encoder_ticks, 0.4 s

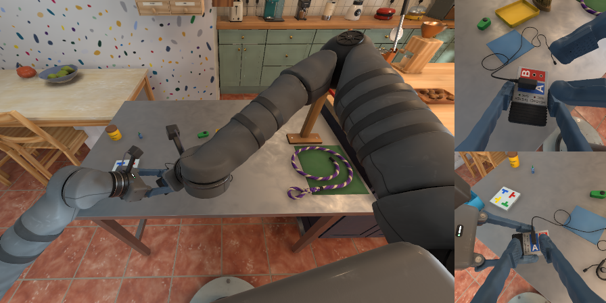R joints 104 18 -109 135 -164 87 76, 437 61 182, 61 36 -70, 51 -86 0, 30. L joints 26 46 -36 131 -146 79 -27, 461 86 107, 38 -61 -69, -87 -48 -6, 54. Camera 97 -19 606, 65 -17 -74, -25 -97 0
3228,2250,805,3586,180,3032,2907,30,2338,2566,1637,3544,392,2951,1741,54

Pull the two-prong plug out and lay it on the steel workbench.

3241,2240,781,3575,183,3005,2933,30,2327,2580,1649,3571,370,2959,1773,44
